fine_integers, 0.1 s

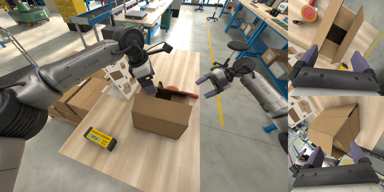R 535 -384 238, 2 77 -63, -57 -51 -64, 76. L 540 -109 336, -7 -41 -91, -98 18 0, 94. Base. Head -12 50. Camera 235 -16 625, 63 -13 -77, -21 -98 0
53498,-38427,23830,-21663,6957,2970,7551,54029,-10890,33642,17825,-21360,3950,9400,0,0,0,-2102,8725

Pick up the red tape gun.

56648,-39600,22255,-21395,11644,3673,7543,54042,-10878,33649,17822,-21358,3952,9400,4,6,0,-2119,8720
